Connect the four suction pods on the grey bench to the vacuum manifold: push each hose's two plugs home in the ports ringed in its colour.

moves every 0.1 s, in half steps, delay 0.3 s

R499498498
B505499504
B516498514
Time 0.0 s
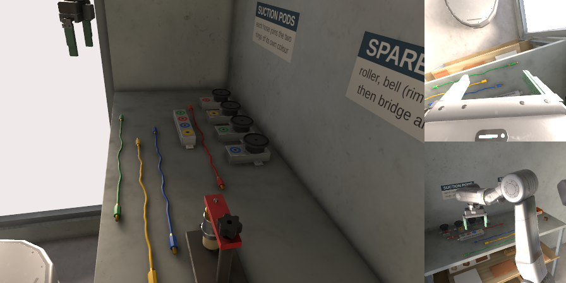C530 R408554470500600500499500600110e327469432

B531496527
B545494537
B554493544
B557493547
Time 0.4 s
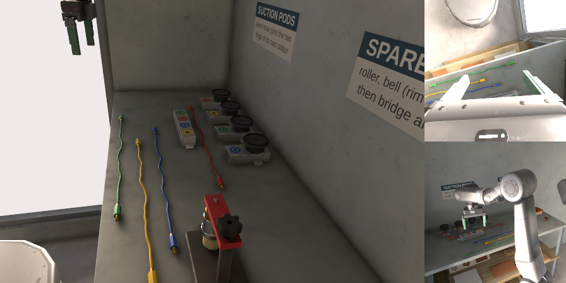C530 R410554472500600500496500600110e330469432

B553494546
B545494539
B533496529
B518498516
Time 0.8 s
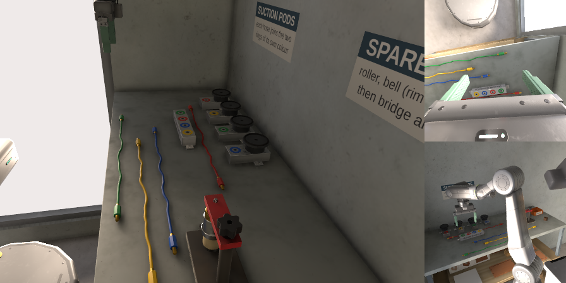C530 R426554486500600500483500599110e349469435

hold
hold
hold
hold
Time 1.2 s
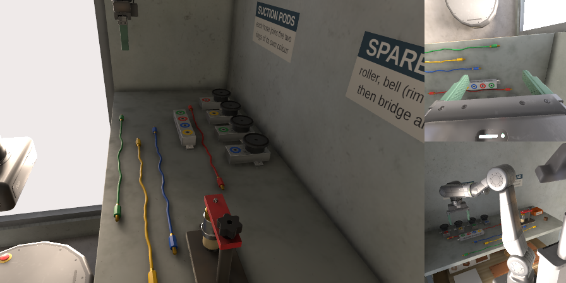C530 R432554494500600500476500597110e362469439

R502502499
hold
hold
R511502504500510504460
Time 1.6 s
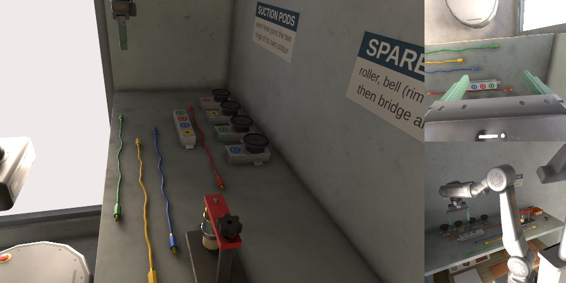C530 R432554494500600500476500597110e362469439

R522508510498520510460
R534522515498528514460
R537532518499532516500
R538538520499534518460
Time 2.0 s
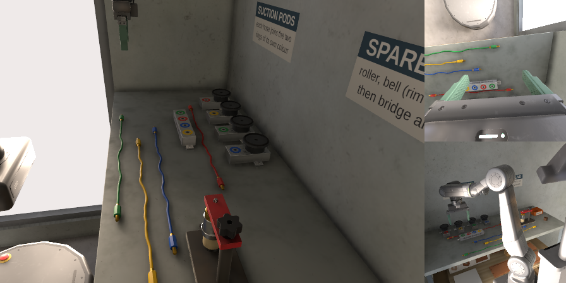C530 R433555495498600500481500598110e363470440

R536538521501534517480
R535538519503532516500
R535536519503532516500
R535536519503534516500
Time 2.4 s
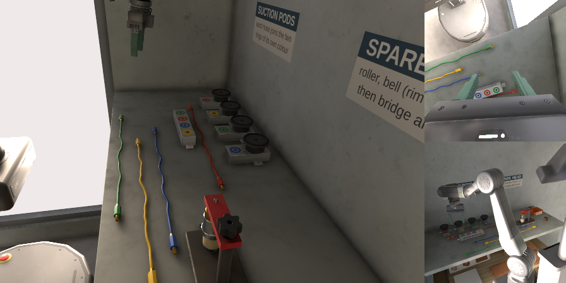C530 R441562499485599501505500600070e375475449

R537538518505534515500
R535536519507532515500
R535534519507534515500
R535534519509534514500
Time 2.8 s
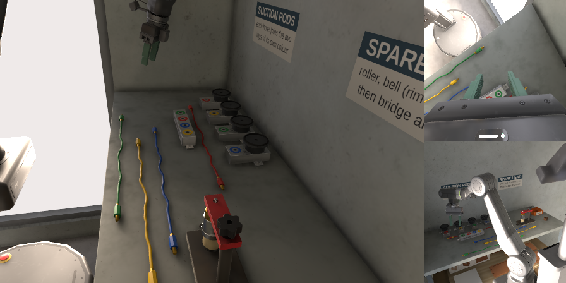C530 R449570504474596508529500596050e387482455

R535536519509534514500
R535536519510534513500
R535536519510534511500
R535534519511532510500
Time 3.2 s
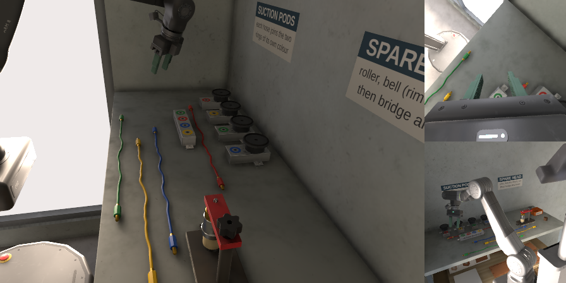C530 R457579509467592520552500585050e398489458

R538534520513532509500
R538534520513534509500
R537534518513534509500
R537534518513534509500
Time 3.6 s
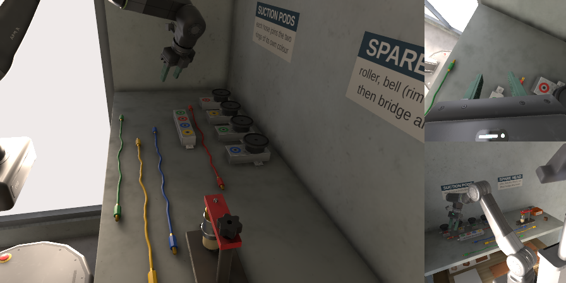C530 R465587513465587536572500570050e406496459

R539534517515534509500
R538532520516534506500
R537532518515534504500
R536530516513532505500
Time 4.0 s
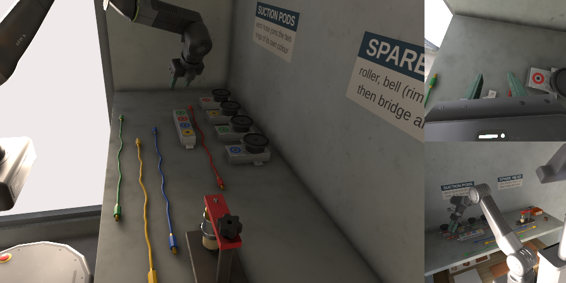C530 R474595518470580552587500549050e413501458

R533528514512528503500
R519516507509516500500
hold
R497498499500500500500
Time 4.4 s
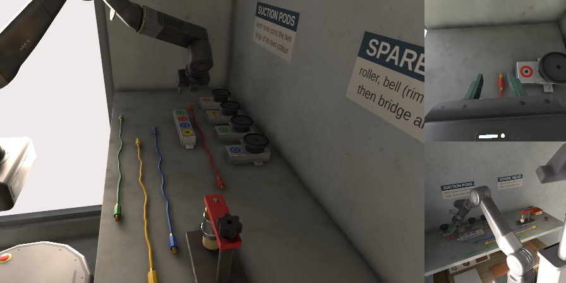C530 R483602522481573566596500527050e418506458

hold
R499498498
hold
hold
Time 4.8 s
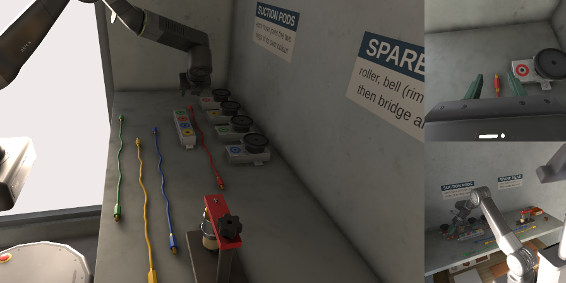C530 R484603523484571568597500522050e420507457

R497496497
R495496498
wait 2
R499498498
hold
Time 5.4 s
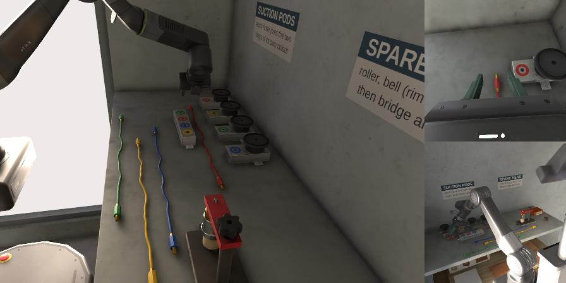C530 R484603522484571568597500522050e420507457

R499512498500500500479
R502536499502500499500
R502552499
R502552499503502501500
R499542498
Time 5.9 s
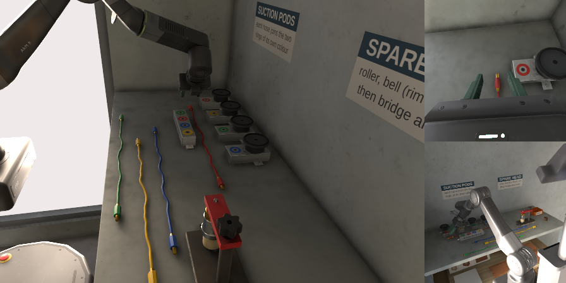C530 R484605522484571568597500522050e420508457

R497534499500500500500
R497522499
hold
R499500498
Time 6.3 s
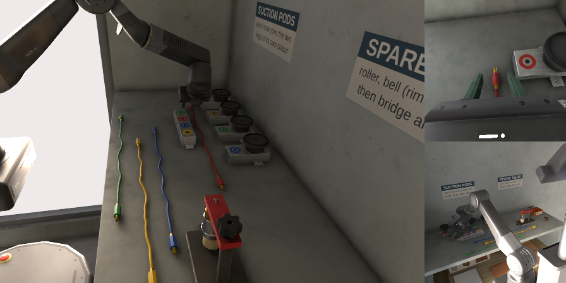C530 R484616522484570569598500522050e424514459

R499498498500500500471
hold
hold
hold
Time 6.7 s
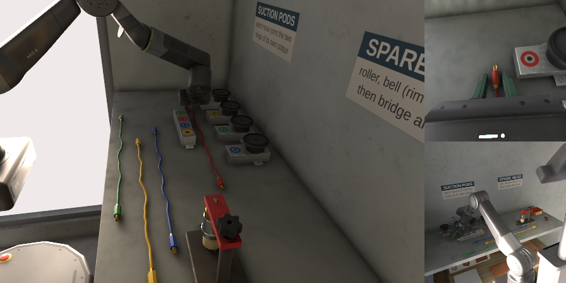C530 R484618523484570569598500522019e425515459

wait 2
R496472500497498499500
R494450501493494499500
R490454502485486496500
R486474504477480493500
R485484505473476490500
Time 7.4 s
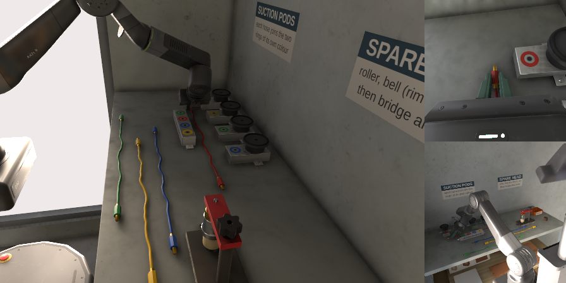C530 R484616523484571569597500523014e424514459

R485488505475474489500
R486492504475476489500
R487496501476476487500
R488494503475476485500
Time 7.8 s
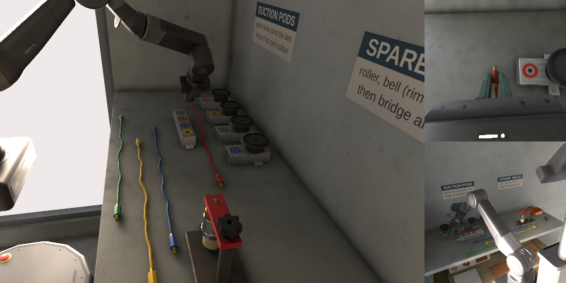C530 R482609524479581555593500536014e420511463

R488494503475476485500
R491494504477476484500
R493494503479476483500
R495494504479476483500
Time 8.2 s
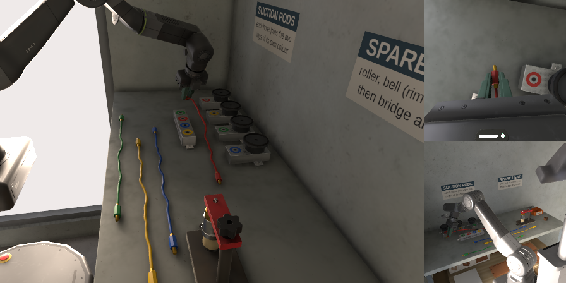C530 R479608525479591535585500552014e416511469

R498494505480476481500
R500494504480476481500
R502492504482476480500
R504492505483476477500
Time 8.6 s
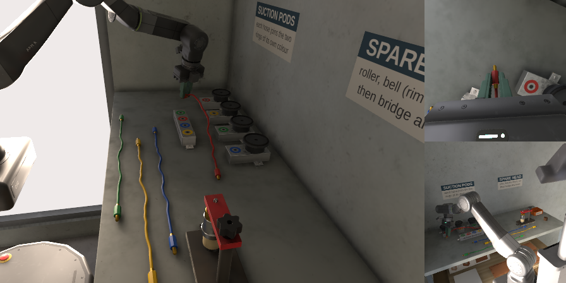C530 R478607526486598516575500567014e412512475

R507492506483476477500
R510492507483476477500
R514492507485476476500
R516490506486476475500
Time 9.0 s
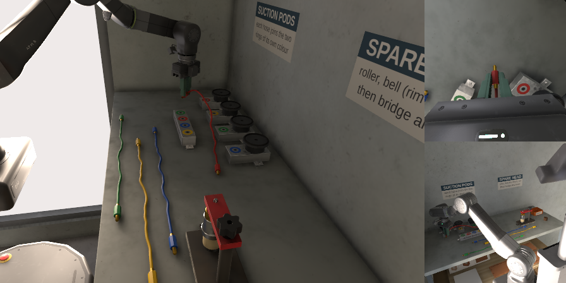C530 R479606527500600501561500579014e407512480

R519490502488476475500
R521490502490476474500
R523490503490476474500
R526490503492476473500
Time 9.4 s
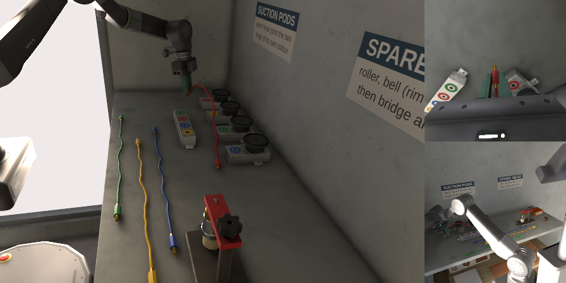C530 R482605529518598490546500589014e403511484

R528492504494476472500
R528490503494478472500
R529490502494478472500
R532488503496476471500
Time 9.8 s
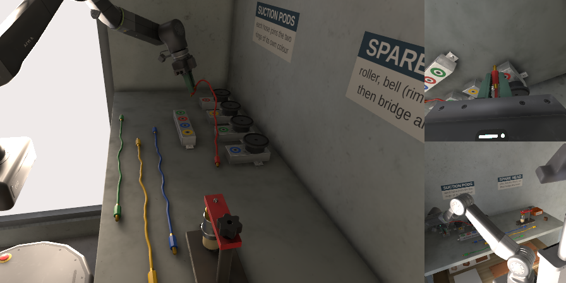C530 R487603530538592489529500596014e400510485

R532488503497476470500
R530488504499478474500
R525490502501480478500
R513494500500488487500
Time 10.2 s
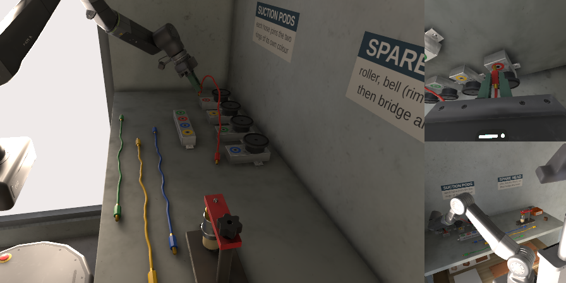C530 R494602531558581493512500599014e400508484

hold
R499498498
hold
hold
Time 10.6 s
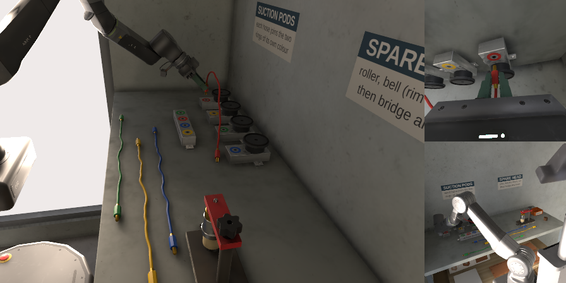C530 R499600532570571501498500600014e401508482

hold
hold
hold
hold
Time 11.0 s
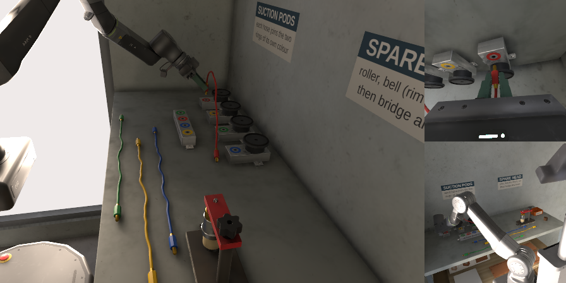C530 R499600532570571501498500600014e401508482

R499514498501500497500
R501528497500500496500
R501530497
R500522496
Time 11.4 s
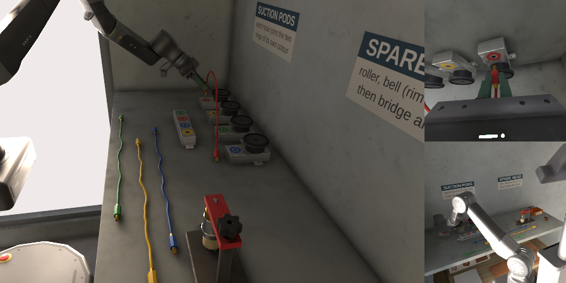C530 R499600532570571501498500600014e401508482

R498520496
R498522496
R499528498
R499536498
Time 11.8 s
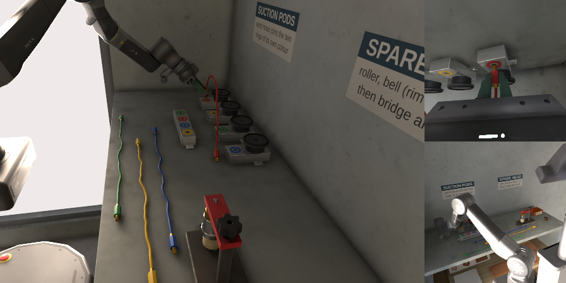C530 R500606532572570501498500600014e403511483

R499542498
R499548498
R499542498
R499538498
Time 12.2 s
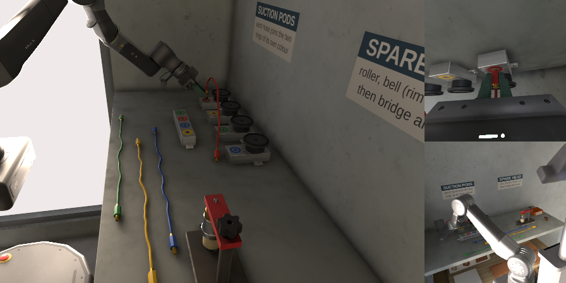C530 R500609532573568501499500600014e405513484

R499518498
R499498498
R499494498
hold
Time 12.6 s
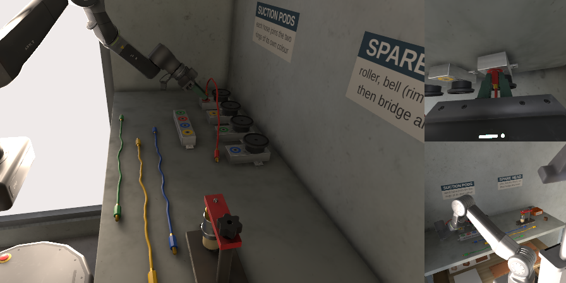C530 R500610532574567501499499600014e405514484

hold
hold
hold
hold
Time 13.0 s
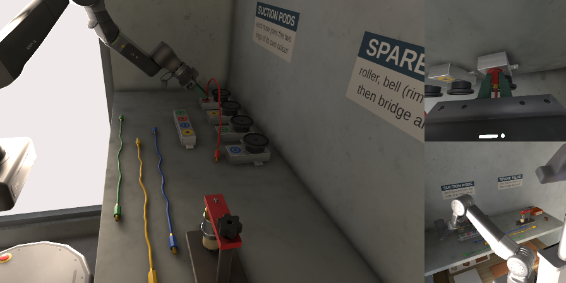C530 R500610532572570501498500600014e404513484

R497494499502498499517
hold
hold
R498498496
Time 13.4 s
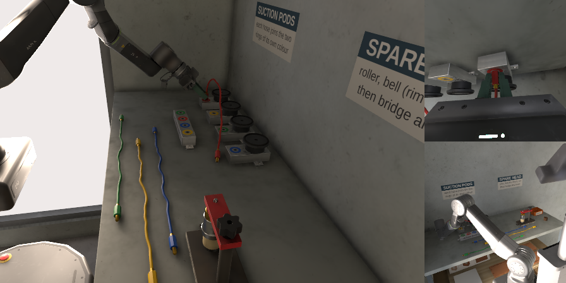C530 R500610532572570501498500600014e404513484

hold
hold
hold
R479480497
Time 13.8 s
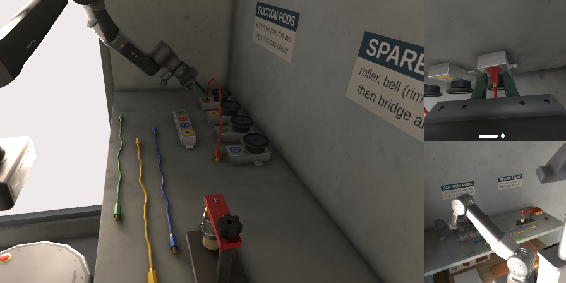C530 R500609532572570502498500600031e404512483

R460462494499498503500
R453460489498490510500
R459474482498480519504
R468488478497476523500
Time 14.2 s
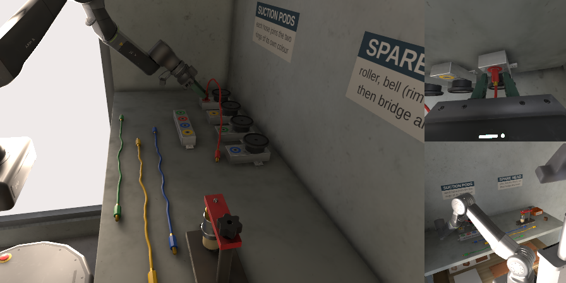C530 R497607532572570502497500600031e403511483

R478496475497474526500
R483504473494474525500
R487502471494474525500
R489504466491472524500
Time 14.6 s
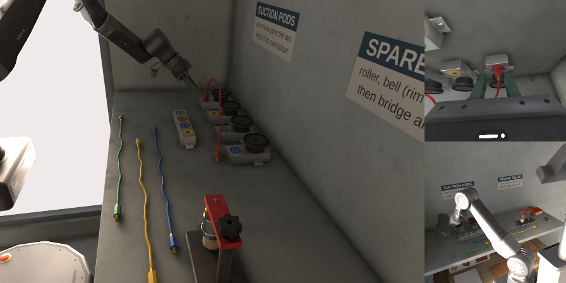C530 R489602528561579510483500599035e397501477

R489502461491472524500
R492502453490472522500
R495502447490470520500
R497502442490470520500
